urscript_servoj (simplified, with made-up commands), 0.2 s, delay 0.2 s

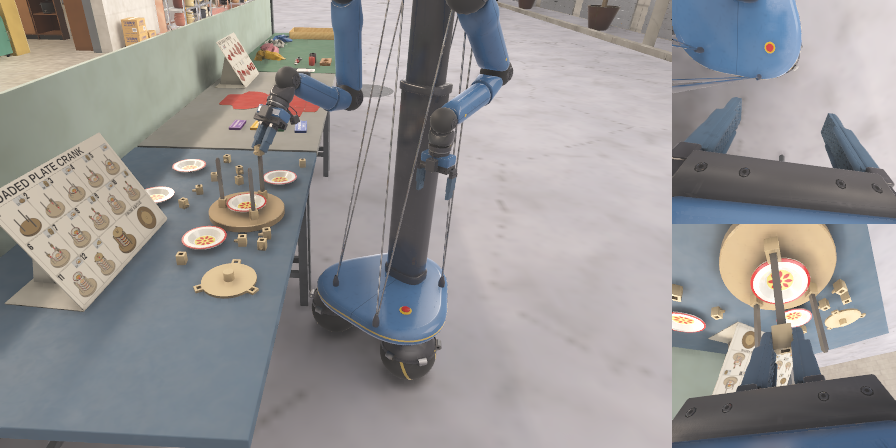R joints -2 -13 130 5 -78 -7, 470 -187 195, 62 10 -78, -16 99 0, 22. L joints 1 -54 134 0 -80 -1, 114 216 63, 0 0 -100, 0 100 0, 94. Torso joints 717. Base. Camera 1274 859 681, -64 -58 -50, -68 73 1
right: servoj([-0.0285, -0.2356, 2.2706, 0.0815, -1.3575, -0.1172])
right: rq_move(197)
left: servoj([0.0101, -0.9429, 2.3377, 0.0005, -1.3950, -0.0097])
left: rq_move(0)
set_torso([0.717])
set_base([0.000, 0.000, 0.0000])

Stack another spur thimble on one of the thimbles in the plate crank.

right: servoj([-0.0273, -0.2797, 2.0826, 0.0896, -1.1243, -0.1399])
right: rq_move(213)
left: servoj([0.0118, -0.9405, 2.3371, 0.0005, -1.3976, -0.0115])
set_base([0.000, 0.000, 0.0001])
